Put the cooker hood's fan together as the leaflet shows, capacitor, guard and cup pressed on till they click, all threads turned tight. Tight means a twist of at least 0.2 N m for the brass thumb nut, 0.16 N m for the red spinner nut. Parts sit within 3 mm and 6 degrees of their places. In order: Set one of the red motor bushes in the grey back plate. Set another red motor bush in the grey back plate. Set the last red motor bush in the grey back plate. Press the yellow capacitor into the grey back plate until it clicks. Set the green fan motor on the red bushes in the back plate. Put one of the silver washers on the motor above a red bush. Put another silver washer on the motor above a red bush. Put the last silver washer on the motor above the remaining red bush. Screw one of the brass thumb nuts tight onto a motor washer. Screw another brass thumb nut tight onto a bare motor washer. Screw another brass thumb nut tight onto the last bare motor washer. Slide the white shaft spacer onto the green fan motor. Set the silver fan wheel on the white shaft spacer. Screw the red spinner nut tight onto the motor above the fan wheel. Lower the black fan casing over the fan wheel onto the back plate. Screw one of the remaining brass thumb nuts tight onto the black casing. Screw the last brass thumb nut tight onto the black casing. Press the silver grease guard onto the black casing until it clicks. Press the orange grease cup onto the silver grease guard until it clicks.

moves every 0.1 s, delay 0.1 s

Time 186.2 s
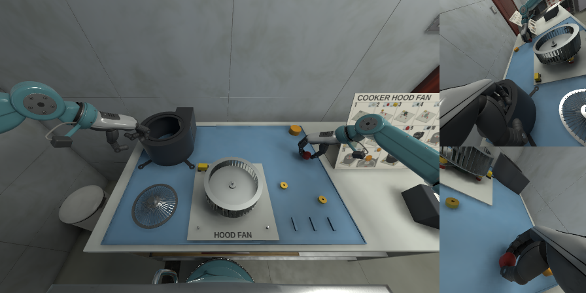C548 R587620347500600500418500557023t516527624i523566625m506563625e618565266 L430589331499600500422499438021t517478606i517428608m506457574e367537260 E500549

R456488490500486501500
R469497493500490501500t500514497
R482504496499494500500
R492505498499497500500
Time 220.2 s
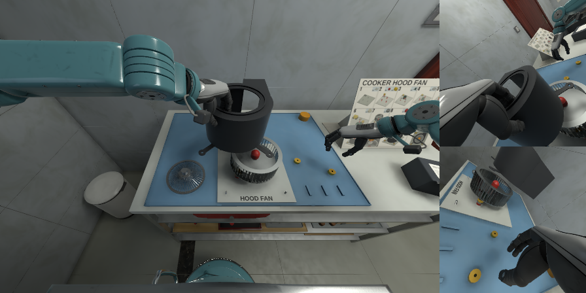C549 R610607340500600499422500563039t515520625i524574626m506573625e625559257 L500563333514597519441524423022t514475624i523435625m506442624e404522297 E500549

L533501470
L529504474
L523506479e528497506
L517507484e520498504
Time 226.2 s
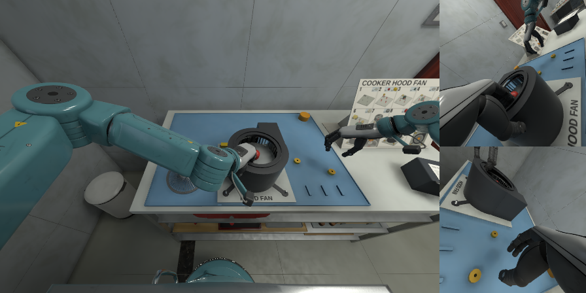C549 R610607340500600499422500563039t515520625i524574626m506573625e625559257 L518600317513597519442523422026t515478624i524433625m506442623e428541306 E500549

Lt500502500i500497500m500496501
Lt500506500i500490500m500485501
Lt501512500i500485500m500477501
Li500486500m500477501
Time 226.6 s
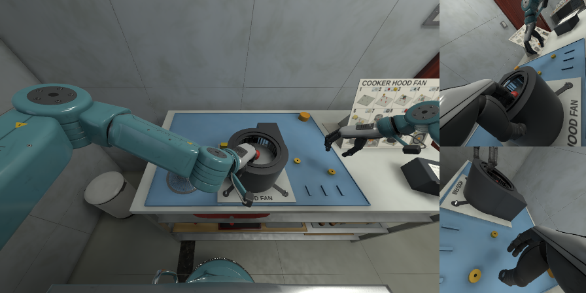C548 R610607340500600500422500563039t515520625i524574626m506573625e625559257 L518600317513597520442524422045t515485624i524423625m507426624e428541306 E500549

Lt500506500i500493500m500489501
Lm500498500
Lm500502500
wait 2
L499499500501501499500
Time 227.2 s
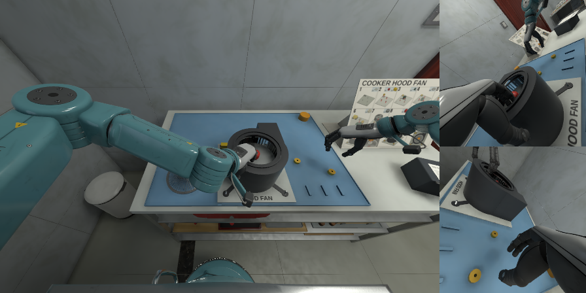C549 R610607340500600499422500563039t515520625i524574626m506573625e625559257 L518600317513597520442524422060t515491624i524416625m507416625e428541306 E500549

L499497499501502498500
L499494499
L500491500
L500487500
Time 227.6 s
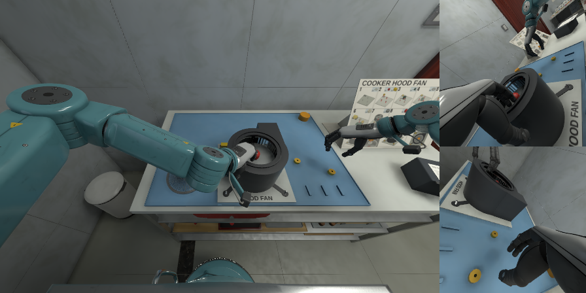C549 R610607340500600499422500563039t515520625i524574626m506573625e625559257 L518598317515597520441525423060t515491624i524416625m507416625e426541306 E500549

L500483500
L500479500
L500478500
L500486500
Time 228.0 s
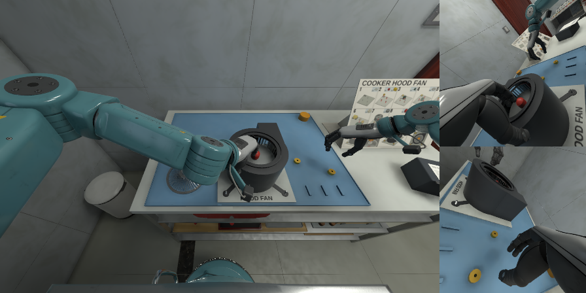C549 R610607340500600499422500563039t515520625i524574626m506573625e625559257 L518590317515597520441525423060t515491624i524416625m507416625e425537306 E500549

hold
hold
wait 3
L501500500
hold
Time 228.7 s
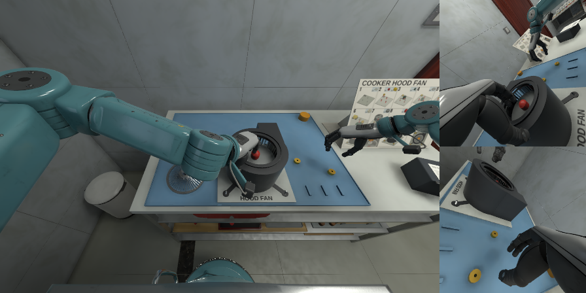C549 R610607340500600499422500563039t515520625i524574626m506573625e625559257 L518588317515597520441525423060t515491624i524416625m507416625e425534306 E500549

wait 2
Rt501499500i500502500
Rt500493501i498510501m499491495
Rt500481501i495521501m499475477
Rt500474499i493526498m499474462
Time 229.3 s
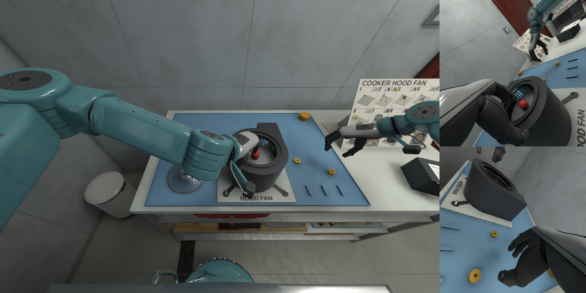C549 R610607340500600499422500563046t515512626i522585627m507561617e625559257 L518588317515597520441525423060t515491624i524416625m507416625e425534306 E500549

Rt500476498i496521497m498483460
Rm500494474
Ri497505499m501498491
Rm501499495
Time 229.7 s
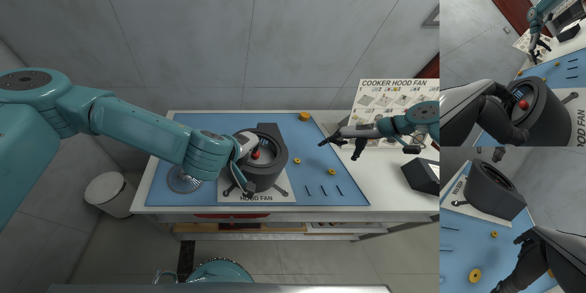C549 R610607340500600499422500563070t515489623i518605624m505544578e625559257 L518588317515597520441525423060t515491624i524416625m507416625e425534306 E500549

hold
hold
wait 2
R500500499t500502501i499498501 L499500501
R501502496t500511501i499493501 L495496503
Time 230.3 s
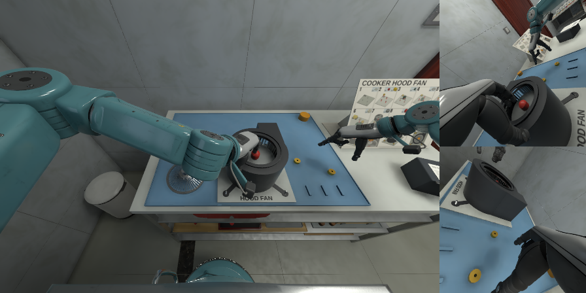C549 R610607340500600499422500562071t515488623i516604624m506543574e625559257 L518588317515597520441525423060t515491624i524416625m507416625e425534306 E500549

R502506493500498500500t501517501i500488501 L489492507499501501500e486490497
R503515487501496500500t500514500i500487500 L475493517498503502500e470487492
R503524482501495500500t500511500i500488500 L462498526496505503500e457490487
R502526482500495500500t500512500i500488500 L452504531496505503500e453493482
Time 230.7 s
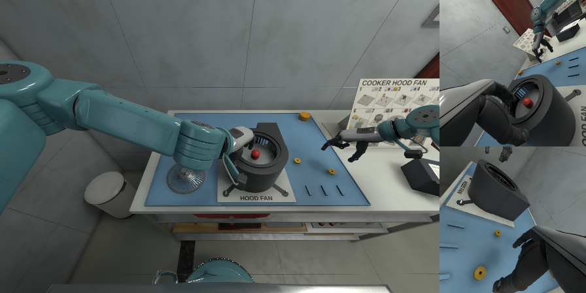C549 R611610337500600500420500560049t515503624i515592625m506543574e626559254 L512585321514597519439523424060t515491624i524416625m507416625e418531304 E500549

R503524485500496500500t500513500i500488500 L448508534496506503500e456493479
R503518490500497500500t500512500i500488500 L447511535495506504500
R501513494t500501500i500497500 L448513535495506504500
R500506498t501509499i501489499m500500498 L449515535496506504500
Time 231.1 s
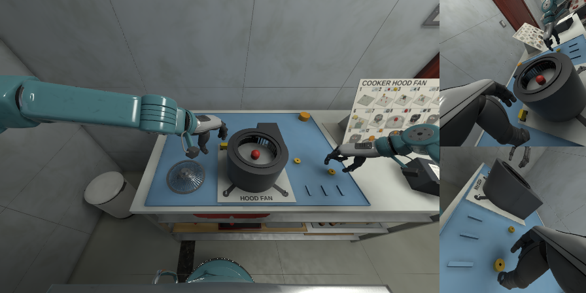C548 R612620330500600500417500555027t515517624i515576625m506543574e627560250 L491589335510599511432515428060t515491624i524416625m507416625e400528296 E500549

Rt500501500i500497500m500501500 L449517534496506505500
Rt500503500 L449519533496506505500
Rt500507499i500492499m500501500 L451521532497505505500
Rt500501500i500501500m500500501 L458523527497505504500
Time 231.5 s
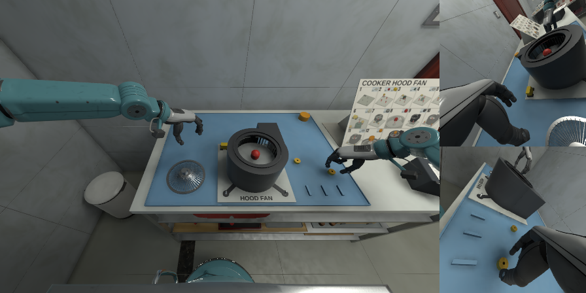C548 R612621330500600500417500555021t515521624i515571625m506544574e627561250 L468596349505600504426506433060t515491624i524416625m507416625e392528291 E500549

Ri500502500 L467522521497505503500
L479519514499503502500
L490514507500501502500
Rt500499500 L497507502
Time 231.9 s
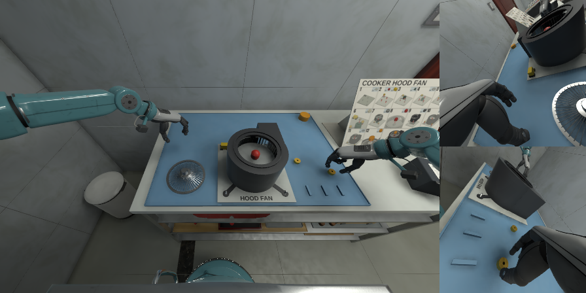C549 R612621330500600500417500555020t515523624i515571625m506544574e627561250 L453606359501600500422500438060t515491624i524416625m507416625e391538291 E500549

L500502500
hold
L500500500
R500501500
R500505500500499500500
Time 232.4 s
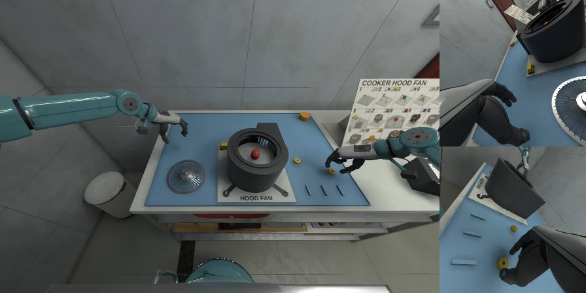C549 R612621330500600500417500555020t515522624i515572625m506544574e627561250 L453607359500600500422500438060t515491624i524416625m507416625e392538291 E500549

R500509500
R499510500
R500510500t500502500i500498500
R500508500t500504500i500496500
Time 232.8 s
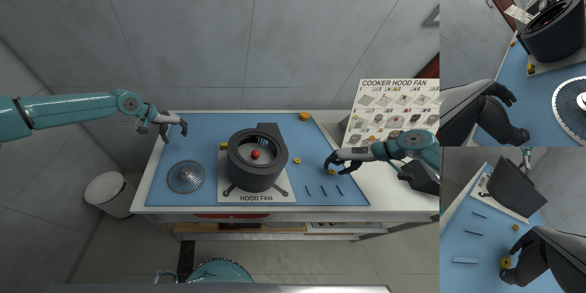C549 R612625330500600500416500554020t515522624i515571625m506544574e626563251 L453607359500600500422500438060t515491624i524416625m507416625e392538291 E500549

R500505500i500496500
R500502500t500504500i500496500
R500501500t500503500i500496500
Rt500503500i500496500
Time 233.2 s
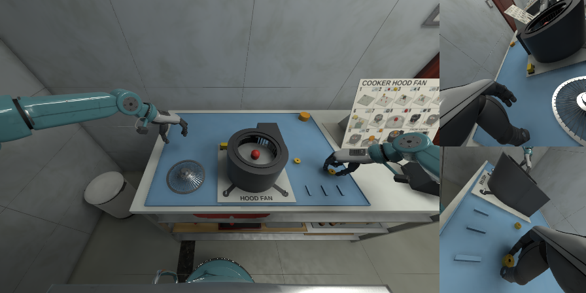C549 R612627330500600500416500554014t515526624i516567625m506544574e626563251 L453607359500600500422500438060t515491624i524416625m507416625e392538291 E500549

Rt500499500i499500500
Rt500503499i500496499m500500499
Rt501508498i501492498m500500497
R500499500t501511497i502489497
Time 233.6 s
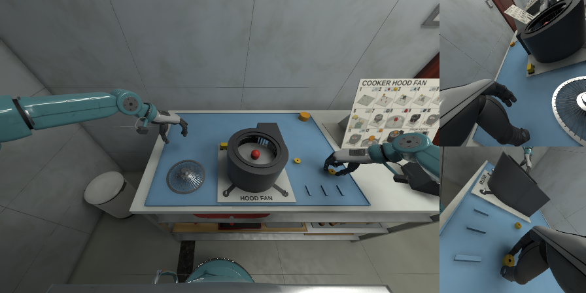C549 R612627330500600500416500554012t515527624i515565625m506544574e626563251 L453607359500600500422500438060t515491624i524416625m507416625e392538291 E500549

R500493500m500500497
R497486499500497500500t500511498i501490497m500500497
R483479493500488500500m500500497
R468476486500478500500t501510498m500500497
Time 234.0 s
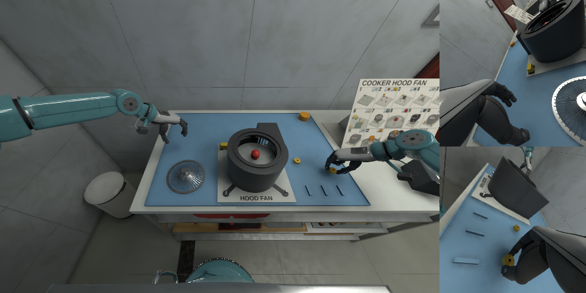C549 R609622329500600500412500548010t514529624i515564625m506544569e627561251 L453607359500600500422500438060t515491624i524416625m507416625e392538291 E500549

R455479481500469500500m500500497
R447484478500463500500
R444489476499461500500t502511497m500500497e492506518
R443492476499460500500
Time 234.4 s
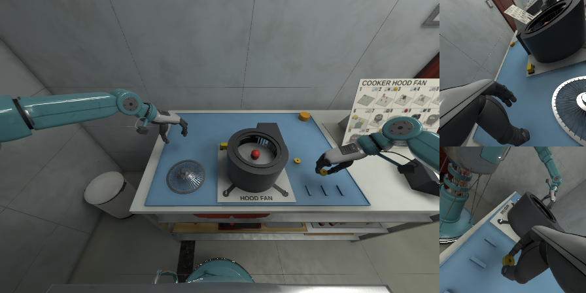C549 R590615321500600501400500506010t514529624i515564625m506544566e626561253 L453607359500600500422500438060t515491624i524416625m507416625e392538291 E500549

R442496476499460500500m500500497
R444500476499461500500
R452506480500466501500
R462511484500473501500
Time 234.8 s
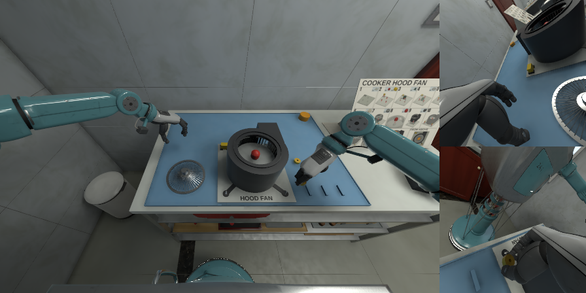C549 R566614311501600500413501450010t514529624i515564625m507544563e619567263 L453607359500600500422500438060t515491624i524416625m507416625e392538291 E500549

R477513490499484500500
R490512496499494500500
R498508499
hold
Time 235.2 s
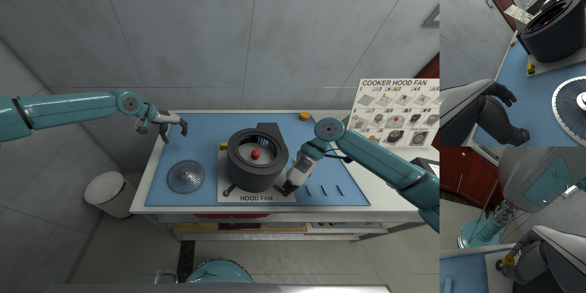C549 R558619307500600500425500434010t514529624i515564625m507544563e613573269 L453607359500600500422500438060t515491624i524416625m507416625e392538291 E500549

R500500500
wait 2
R500501501
R500503502
R500505501
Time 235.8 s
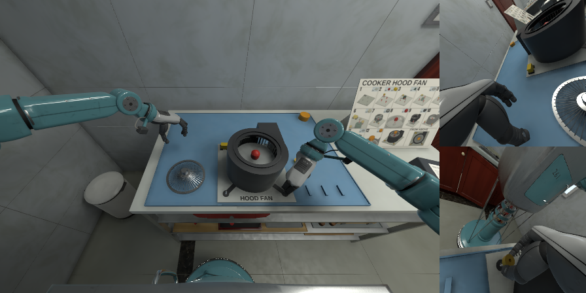C549 R558620308500600500425500434010t514529624i515564625m507544563e613573269 L453607359500600500422500438060t515491624i524416625m507416625e392538291 E500549

R500505500500499500500
R500505500
R499505500
R499506500
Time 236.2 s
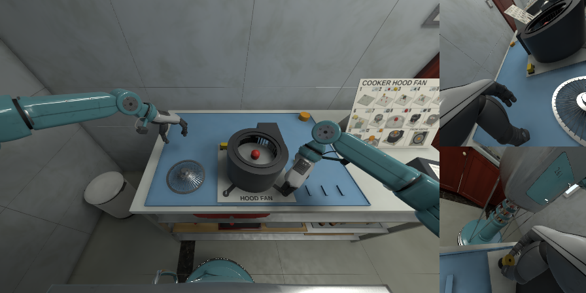C549 R558622308500600500425500433010t514529624i515564625m507544563e612574269 L453607359500600500422500438060t515491624i524416625m507416625e392538291 E500549

R500505500
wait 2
Rt502508498i501492498m500501500
Rt500503499i500497499
Rt500499500i500501500m500499500
Rt500499500i500501500m500499500
Rt500498500i500502500
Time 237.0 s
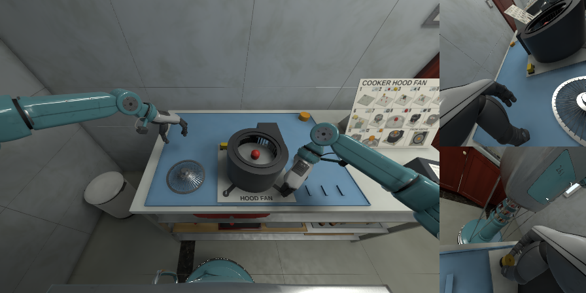C549 R558623308500600500425500433014t514527624i515567625m507544563e612574269 L453607359500600500422500438060t515491624i524416625m507416625e392538291 E500549

Rt500498500i500502500
Rt500498500
Rm500500503
R500500498501500501500i500501500m500500506
R499501488507500507500t501499500i500501500m500500506
R498501478512500511500i500501500m500500505
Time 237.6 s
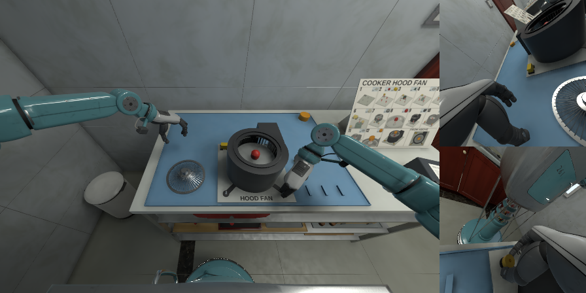C549 R558623306496600504425500433017t514524624i515569625m507543568e614574265 L453607359500600500422500438060t515491624i524416625m507416625e392538291 E500549

R493500477510500509500t501500500m500501504
R485499483t501505500m500500502
R480500495t500507499m500500502
R480500505t497508499
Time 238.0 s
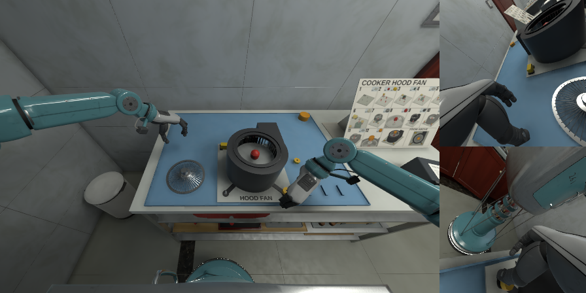C548 R554623300489599513425501434022t520519625i515569625m507544572e619573258 L453607359500600500422500438060t515491624i524416625m507416625e391538291 E500549

R486500515t492507499
R495500521t491502500
R506501520t492497501
R514501513t495494501
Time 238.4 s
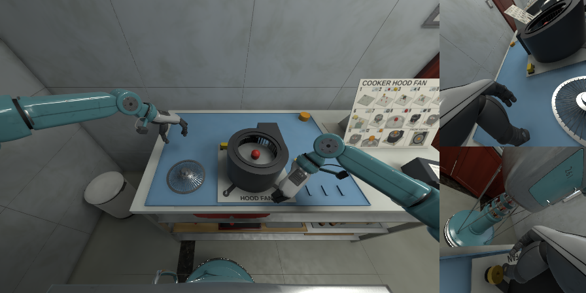C549 R550623306489598513425500433009t513532623i515569625m507543572e615576263 L453607359500600500422500438060t515491624i524416625m507416625e392538291 E500549

R519501503t498492501
R519501494t501491501
R511501485t505493501
R502500480t508497501
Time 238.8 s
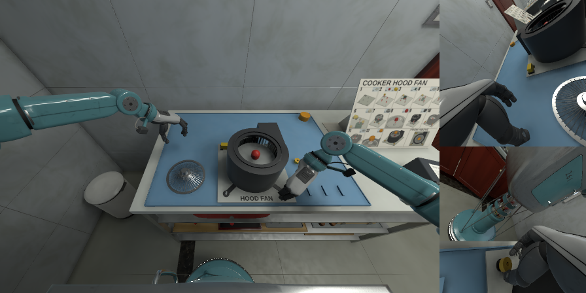C549 R557624304489598514425501433023t507519624i515569625m507543572e618573259 L453607359500600500422500438060t515491624i524416625m507416625e392538291 E500549

R491500482t510503501e505496494
R483501488t509509500
R480501498t504514499
R481500508t498516498
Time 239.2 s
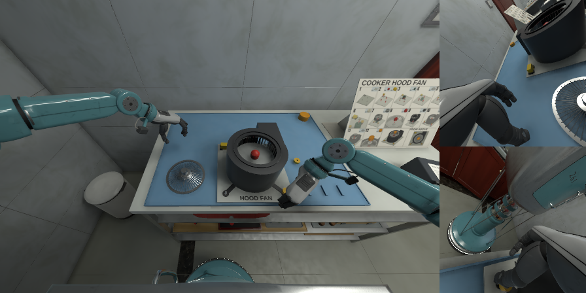C548 R552624300489599513425501434025t525516625i515569625m507543572e618573259 L453607359500600500422500438060t515491624i524416625m507416625e391538292 E500549

R489500517t494514498
R498500522
R510501518t490498501
R518501510t491492502
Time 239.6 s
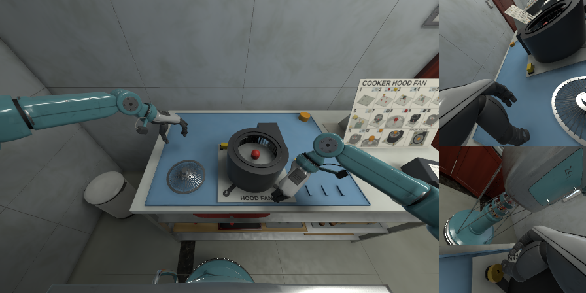C549 R551623306488598513425500433004t517537621i515569625m507543573e615575263 L453607359500600500422500438060t515491624i524416625m507416625e392538291 E500549

R521502499t494488503
R518502490t499485503
R509502483t506486503
R499501480t512492502
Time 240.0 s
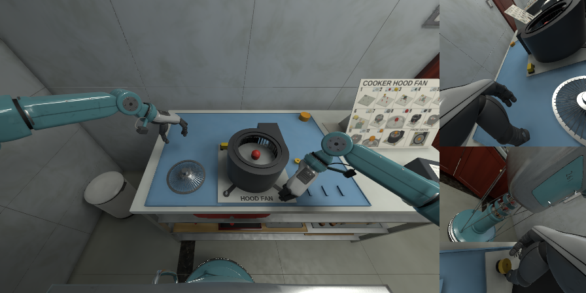C549 R556624304488598514425501433023t502518624i515569625m507543573e618573259 L453607359500600500422500438060t515491624i524416625m507416625e392538291 E500549

R489501483t515502501
R482501490t515511500
R480501501t510519499
R483501511t501523499
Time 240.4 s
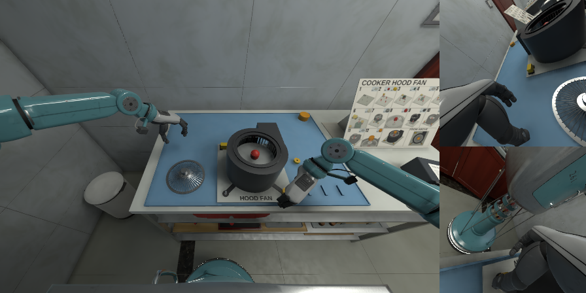C548 R552624301490599513425501434031t527510625i515569625m507543573e617574260 L453607359500600500422500438060t515491624i524416625m507416625e391538292 E500549

R492500518t494521498
R499501519t486522498
R507501515t481518498
R511501508t478512499
